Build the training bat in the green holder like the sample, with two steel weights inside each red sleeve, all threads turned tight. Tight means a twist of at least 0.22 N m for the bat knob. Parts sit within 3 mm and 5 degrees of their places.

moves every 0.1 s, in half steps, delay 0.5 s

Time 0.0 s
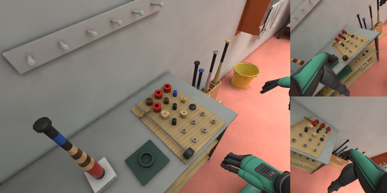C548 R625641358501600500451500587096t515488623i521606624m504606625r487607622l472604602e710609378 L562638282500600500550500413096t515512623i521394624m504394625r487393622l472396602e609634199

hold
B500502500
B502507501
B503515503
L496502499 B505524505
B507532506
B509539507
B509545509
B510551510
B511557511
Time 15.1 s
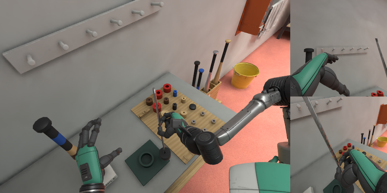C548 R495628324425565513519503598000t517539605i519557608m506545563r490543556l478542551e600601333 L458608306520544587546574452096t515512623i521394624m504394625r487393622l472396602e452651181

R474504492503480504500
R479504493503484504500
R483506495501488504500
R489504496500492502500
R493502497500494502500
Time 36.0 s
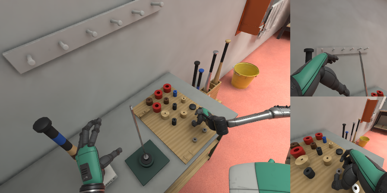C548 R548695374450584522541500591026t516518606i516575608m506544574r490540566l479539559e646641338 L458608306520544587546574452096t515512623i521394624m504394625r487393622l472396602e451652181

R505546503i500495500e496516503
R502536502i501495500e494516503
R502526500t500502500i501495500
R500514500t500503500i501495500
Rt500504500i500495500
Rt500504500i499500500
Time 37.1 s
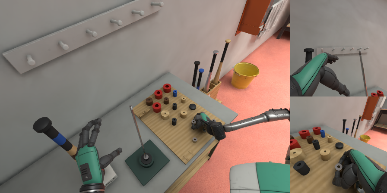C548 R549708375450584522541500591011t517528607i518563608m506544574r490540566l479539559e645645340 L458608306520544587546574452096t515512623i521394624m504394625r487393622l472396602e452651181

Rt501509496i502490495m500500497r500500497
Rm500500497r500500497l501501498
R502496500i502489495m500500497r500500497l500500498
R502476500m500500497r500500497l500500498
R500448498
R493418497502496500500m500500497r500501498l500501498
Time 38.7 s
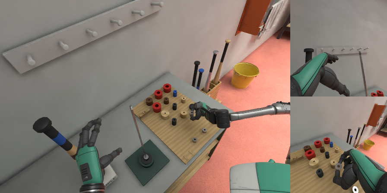C548 R540674370448584514526500596009t518530607i519562609m506545563r490541556l478542551e643636339 L458608306520544587546574452096t515512623i521394624m504394625r487393622l472396602e452652181

R441406473500470502500e458458503
R441406473500470502500e454458502
R440406471500470500500e449458500
R441406473500470500500e445458497
R441404473500470500500
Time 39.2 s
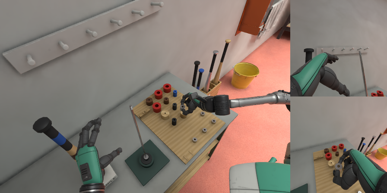C548 R525650363446584499499500600009t518530607i519562609m506545563r490543555l478542551e634625341 L458608306520544587546574452096t515512623i521394624m504394625r487393622l472396602e452652181

R441404473500470502500
R439404472500470502500
R439406474500470502500
R439406472500470500500
R438408468500472500500
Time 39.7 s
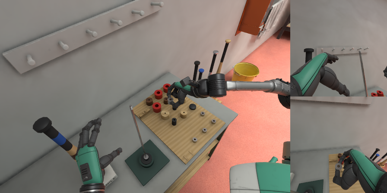C548 R509626355448584485473500596009t518530607i519562609m506545563r490543555l478542551e620614341 L458608306520544587546574452096t515512623i521394624m504394625r487393622l472396602e452652181

R439412460500474502500
R439422447500480502500
R441436437500486502500
R453458439500492502500
R467476451
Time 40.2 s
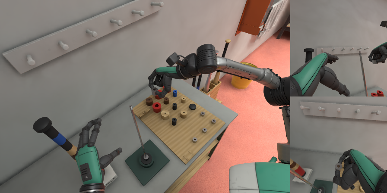C548 R494601348454584472448501585009t518530607i519562609m506545563r490543555l478542551e600605337 L458608306520544587546574452096t515512623i521394624m504394625r487393622l472396602e452652181

R483488472
R494494489
R500498498
hold
hold
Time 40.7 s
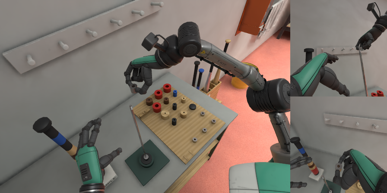C548 R480586333459584466436500577009t518530607i519562609m506545563r490543555l478542551e582598326 L458608306520544587546574452096t515512623i521394624m504394625r487393622l472396602e452652181

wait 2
R503500481e508492497
R504500463e511488494
R505498455
R506498461
R504504475
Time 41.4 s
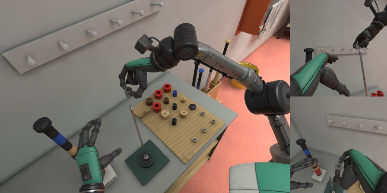C548 R478585331458584466436500577009t518530607i519562609m506545563r490543555l478542551e582598325 L458608306521544587546574452096t515512623i521394624m504394625r487393622l472396602e452652181

R502510489
R502512498
R500514500t501507497i501488494
R500514500
R500514500
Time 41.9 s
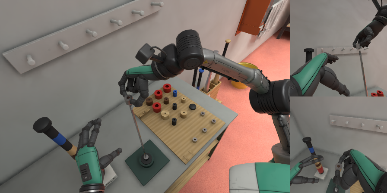C548 R479585322458584466436499577009t518530607i519562609m506545563r490543555l478542551e584596325 L458608306521544587546574452096t515512623i521394624m504394625r487393622l472396602e452652181

hold
R502502500
hold
hold
R500524500
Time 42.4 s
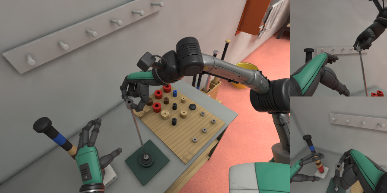C548 R479589322458584466436500577009t519529607i518562608m506545563r490543555l478542551e586597327 L458608306521544587546574452096t515512623i521394624m504394625r487393622l472396602e452652181

R500552500
R502584502
R502604502
R502616502e533534537
R500616500e530534532
R500614500e523534529
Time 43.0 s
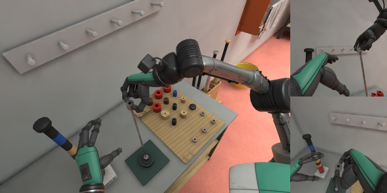C548 R479593322458584466436500577009t519529607i518562608m506545563r490543555l478542551e588599329 L458608306521544587546574452096t515512623i521394624m504394625r487393622l472396602e452652181

R502618500e519538527
R502616500498500500500e516534524
R500618500e510534521
R500614500e507534519
R500616500t499508496e501536518
